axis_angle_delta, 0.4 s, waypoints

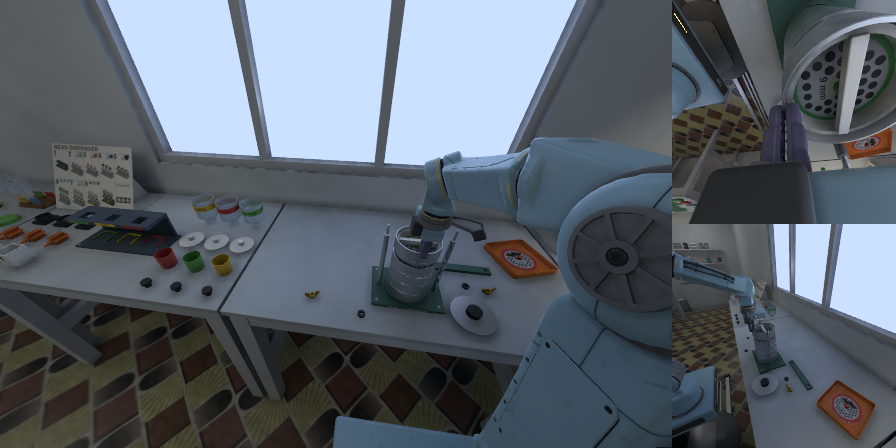R 446 35 218, -1 1 -100, 100 -2 -1, 3. Camera 26 195 601, 79 10 -60, 12 -99 0

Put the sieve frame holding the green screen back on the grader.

position: 0.2 -0.1 -0.2; rotation: -0.08 -0.94 -0.34 0.2; gripper: 0.0
